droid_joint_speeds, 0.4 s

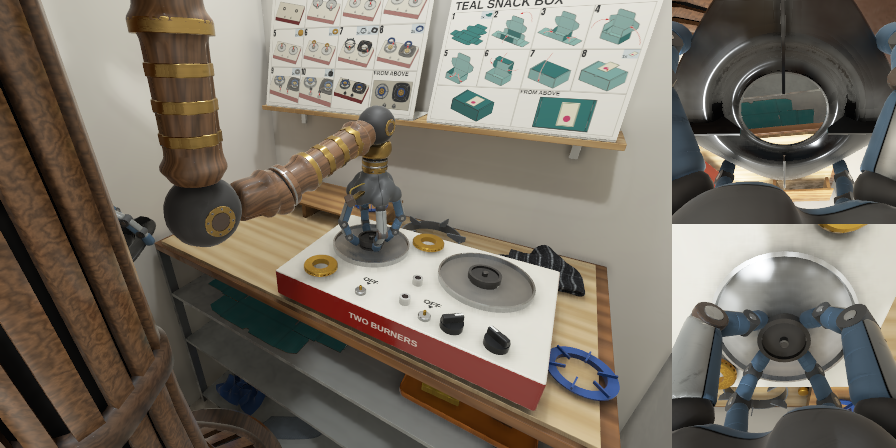R joints 41 -10 -4 114 -1 -104 -56, 383 -468 924, 0 0 -100, 95 32 0, 61, tips 0 -40 178, 40 0 178, 0 40 178, -40 0 178. L joints -5 -49 -6 138 0 -81 -71, 219 165 944, 14 -10 -98, -17 98 -12, 195, tips 0 126 167, 127 0 167, 0 -127 168, -127 0 167. Torso joints 614. Base. Camera -374 -473 1362, 88 11 -47, 12 -99 -1

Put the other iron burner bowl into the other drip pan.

[0.00, -0.01, 0.00, -0.03, 0.00, 0.04, 0.00, 0.76, 0.000, -0.015, 0.006, 0.022, 0.001, 0.010, 0.001, 0.022, 0.010, -0.022, -0.002, 0.010, 0.00, 0.00, 0.00, 0.00, 0.00, 0.00, 0.00, 0.00, 0.000, 0.000, 0.000, 0.000, 0.000, 0.000, 0.000, 0.000, 0.000, 0.000, 0.000, 0.000, 0.000, 0.000, 0.000, 0.000]
